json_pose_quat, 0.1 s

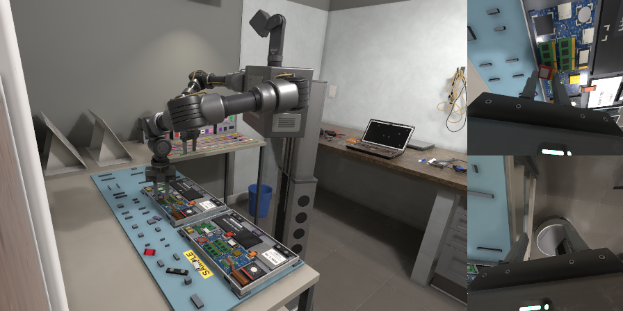R 389 -341 97, 0 0 -100, -68 -73 0, 70. L 528 144 65, 0 0 -100, -100 -4 0, 29. Base. Camera 475 1141 570, -21 -92 -32, -98 21 5
{"right": {"position": [0.389, -0.341, 0.097], "rotation": [0.001, -0.931, 0.366, 0.000], "gripper": 0.070}, "left": {"position": [0.528, 0.144, 0.065], "rotation": [0.000, -0.722, 0.692, 0.003], "gripper": 0.029}, "base": [0.000, 0.000, 0.000]}

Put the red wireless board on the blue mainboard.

{"left": {"position": [0.545, 0.088, 0.063], "rotation": [0.001, -0.816, 0.578, -0.002], "gripper": 0.019}}
